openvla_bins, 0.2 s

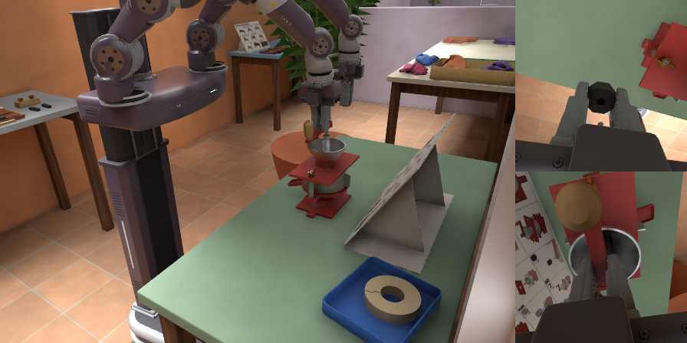R 175 -124 1038, 11 85 52, -82 -22 54, 15. L 285 -229 1222, 3 90 44, -45 41 -79, 28. Base. Camera 622, -4 -89 -44

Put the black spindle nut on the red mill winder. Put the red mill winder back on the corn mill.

128 135 131 134 129 126 0 128 128 128 128 128 128 0 128 128 128
